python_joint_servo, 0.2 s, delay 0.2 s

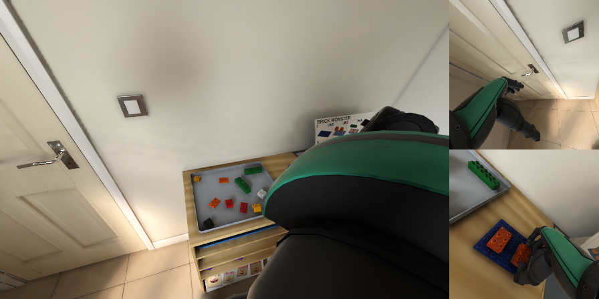R joints 43 90 -121 56 -130 -28 -110, 162 -752 20, -3 1 -100, 90 -43 -3, 24, tips 17 20 106, 16 74 108, 6 45 63, -10 43 56, -22 41 51. L joints 87 22 -46 98 51 -115 51, 494 72 521, 1 1 -100, -100 0 -1, 96, tips 15 12 123, 21 -106 124, 4 -106 125, -13 -107 122, -28 -104 102. Torso joints 372. Base. Head -45 37. Camera 71 -61 643, 55 -57 -61, -71 -70 2
right.servo_j([0.748, 1.577, -2.107, 0.979, -2.272, -0.480, -1.914])
right.gripper.move(0.024)
right.move_thumb(0.017, 0.020, 0.106)
right.move_index(0.016, 0.074, 0.108)
right.move_middle(0.006, 0.045, 0.063)
right.move_ring(-0.010, 0.043, 0.056)
right.move_little(-0.022, 0.041, 0.051)
left.servo_j([1.518, 0.388, -0.811, 1.710, 0.896, -2.002, 0.898])
left.gripper.move(0.096)
left.move_thumb(0.015, 0.012, 0.123)
left.move_index(0.021, -0.106, 0.124)
left.move_middle(0.004, -0.106, 0.125)
left.move_ring(-0.013, -0.107, 0.122)
left.move_little(-0.028, -0.104, 0.102)
torso.move(0.372)
base.move(0.000, 0.000, 0.000)
head.move(-0.789, 0.642)

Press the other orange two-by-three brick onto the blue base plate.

right.servo_j([0.783, 1.741, -2.026, 1.165, -2.412, -0.419, -1.901])
right.gripper.move(0.025)
right.move_middle(0.006, 0.044, 0.067)
right.move_ring(-0.010, 0.041, 0.058)
right.move_little(-0.022, 0.040, 0.052)
left.servo_j([1.517, 0.391, -0.809, 1.714, 0.897, -2.004, 0.899])
